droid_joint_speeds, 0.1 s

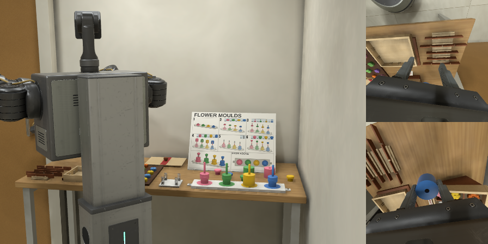R joints 98 4 -124 51 -67 26 -84, 669 -164 108, 1 0 -100, 70 -72 1, 49. L joints 97 9 -102 94 -66 1 114, 537 5 142, 12 -22 -97, 88 47 0, 63. Torso joints 732. Base. Camera -1302 541 574, 81 -56 -17, -57 -82 -1

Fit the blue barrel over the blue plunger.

[0.33, 0.63, 0.33, 1.08, -0.18, -0.32, 0.30, 0.60, 0.00, 0.00, 0.00, 0.01, 0.00, 0.00, 0.01, 0.43, -0.001, 0.000, 0.000, 0.00]
